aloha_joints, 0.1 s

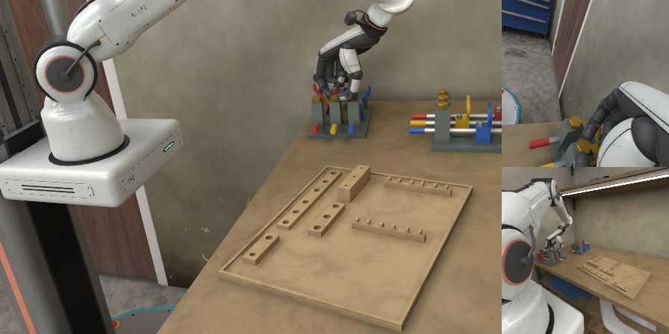R joints -34 57 56 -7 112 -149, 500 411 94, -12 -19 -98, -82 57 -1, 9, tips 24 42 155, 26 83 157, 9 62 105, -14 57 93, -30 56 84. Torso joints 547. Base. Camera 798 -847 541, -36 83 -42, 93 34 -13
[-0.592, 1.000, 0.981, -0.126, 1.958, -2.607, 0.07, 0.024, 0.042, 0.155, 0.026, 0.083, 0.157, 0.009, 0.062, 0.105, -0.014, 0.057, 0.093, -0.030, 0.056, 0.084, 0.547, 0.000, 0.000, 0.000]

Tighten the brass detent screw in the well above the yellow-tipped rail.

[-0.534, 0.846, 1.252, 0.172, 1.596, -2.268, 0.00, 0.025, 0.053, 0.151, 0.027, 0.075, 0.152, 0.009, 0.062, 0.103, -0.014, 0.057, 0.091, -0.029, 0.056, 0.082, 0.547, 0.000, 0.000, 0.000]
